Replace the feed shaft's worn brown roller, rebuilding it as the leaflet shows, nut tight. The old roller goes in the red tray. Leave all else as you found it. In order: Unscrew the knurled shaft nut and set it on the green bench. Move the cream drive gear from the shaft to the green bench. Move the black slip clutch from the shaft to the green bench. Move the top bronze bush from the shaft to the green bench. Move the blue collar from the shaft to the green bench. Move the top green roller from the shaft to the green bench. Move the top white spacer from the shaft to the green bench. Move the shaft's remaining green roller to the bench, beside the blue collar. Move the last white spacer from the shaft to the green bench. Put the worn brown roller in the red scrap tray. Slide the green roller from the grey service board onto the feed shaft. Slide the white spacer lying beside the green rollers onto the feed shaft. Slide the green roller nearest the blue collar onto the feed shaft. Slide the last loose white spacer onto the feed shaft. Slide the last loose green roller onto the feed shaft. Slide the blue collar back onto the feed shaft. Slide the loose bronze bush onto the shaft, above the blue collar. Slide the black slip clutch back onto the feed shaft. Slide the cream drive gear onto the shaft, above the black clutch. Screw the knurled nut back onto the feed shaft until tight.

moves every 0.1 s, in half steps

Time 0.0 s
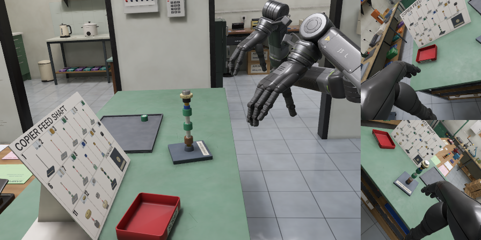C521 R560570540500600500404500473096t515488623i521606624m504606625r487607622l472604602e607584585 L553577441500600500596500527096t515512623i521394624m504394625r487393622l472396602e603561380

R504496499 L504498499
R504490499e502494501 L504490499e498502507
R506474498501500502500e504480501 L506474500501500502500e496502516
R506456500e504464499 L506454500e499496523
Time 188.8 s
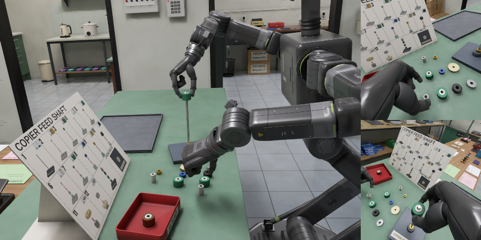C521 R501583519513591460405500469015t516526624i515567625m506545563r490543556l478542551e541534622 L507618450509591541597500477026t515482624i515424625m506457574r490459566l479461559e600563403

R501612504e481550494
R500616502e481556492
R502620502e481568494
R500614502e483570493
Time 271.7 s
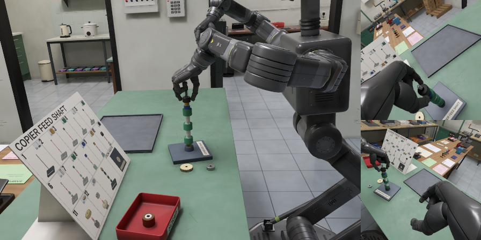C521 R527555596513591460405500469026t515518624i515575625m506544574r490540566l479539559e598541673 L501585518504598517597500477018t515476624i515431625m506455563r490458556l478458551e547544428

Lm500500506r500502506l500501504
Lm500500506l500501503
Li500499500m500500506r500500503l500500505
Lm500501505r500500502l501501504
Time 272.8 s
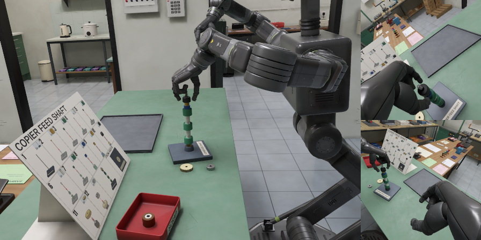C521 R527555596513591460405500469026t515518624i515575625m506544574r490540566l479539559e598541673 L501585518504598517597500477023t515480624i515427625m506457574r490460566l479461559e547544428

L497498481
L493496462e525502476
L488498445t500504500i500497500
L487510430498500502500t500509500i500491500
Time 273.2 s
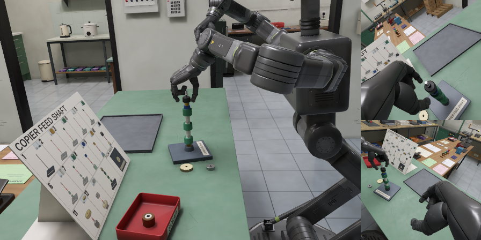C521 R527555597513591460405500469026t515518624i515575625m506544574r490540566l479539559e598541673 L499585512504598517597500477024t515480624i515426625m506457574r490460566l479461559e551544424

L490530425494500501500
L494556434489500502500
L498576447487500502500
L500590457485500503500
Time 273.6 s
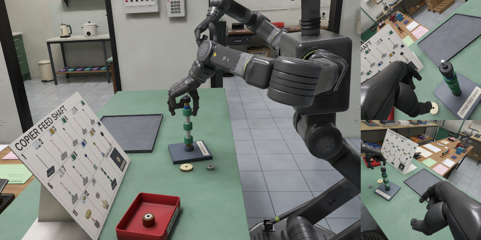C521 R528555596513591460405500469026t515518624i515575625m506544574r490540566l479539559e598541673 L498594499503599512597500477036t515488624i515418625m506457574r490460566l479461559e557550417

L502592460485500503500
L503594464487500504500e512526488
L504596466489500504500
L505594474491500502500
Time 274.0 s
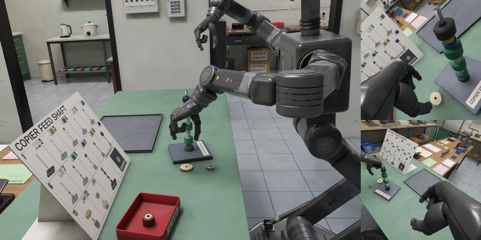C521 R528555596513591460405500469026t515518624i515575625m506544574r490540566l479539559e598541673 L498611492501600504597500477036t515488624i515418625m506457574r490460566l479461559e560556415

L507588485
L505568493498500502500
L505546497
L502520500
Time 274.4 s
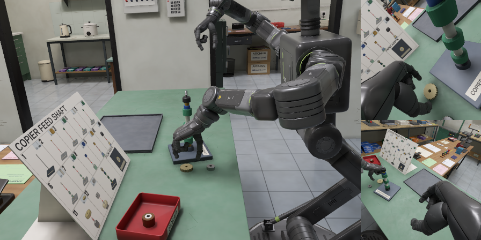C521 R527555596513591460405500469026t515518624i515575625m506544574r490540566l479539559e598541673 L499627489500600500597500477036t515488624i515418625m506457574r490460566l479461559e560561415

hold
hold
hold
L498510500
L496520501
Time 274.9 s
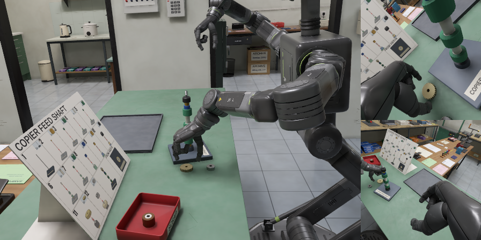C521 R528555596513591460405500469026t515518624i515575625m506544574r490540566l479539559e598541673 L499629489500600500597501477036t515488624i515418625m506457574r490460566l479461559e559562415

L494530501
L496530501
L498526500e493504505
L500518498
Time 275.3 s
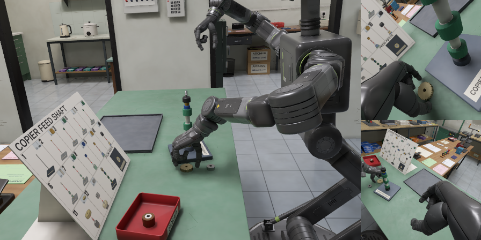C521 R527555596513591460405500469026t515518624i515575625m506544574r490540566l479539559e598541673 L498634490500600500597500477036t515488624i515418625m506457574r490460566l479461559e558564416

hold
hold
hold
Lt500496500i500503500
Lt500491500i500508500
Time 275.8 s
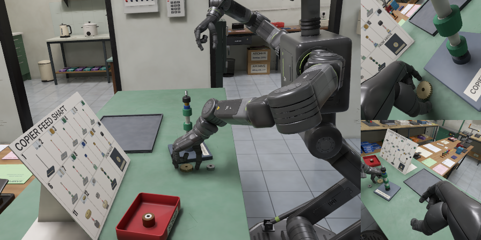C521 R528555596513591460405500469026t515518624i515575625m506544574r490540566l479539559e598541673 L498636489500600500597500477033t515487624i515420625m506457574r490460566l479461559e558564416

Lt500498500i500502500
Lt500494500i500506500m500500499r500500499l500500499
Lt500498500m499500500r500500501l500501500
Lt500497500m499500500
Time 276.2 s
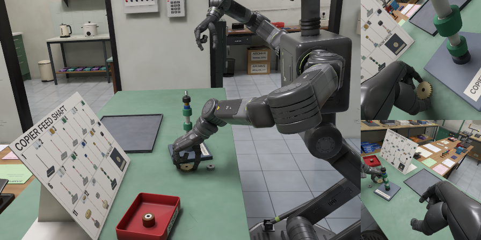C521 R528555596513591460405500469026t515518624i515575625m506544574r490540566l479539559e598541673 L498636489500600500597500477026t515482624i515425625m506457574r490460565l479461559e558564416

Lt500499500i500501500m500500501r500500501
Lt501494499i501506499m501500499r500499499l500499499
Lt501488498i501511498m501500497r500500497l501500497
Lt501486497i501514497l501499497
Lt501487498m500500497r500500497
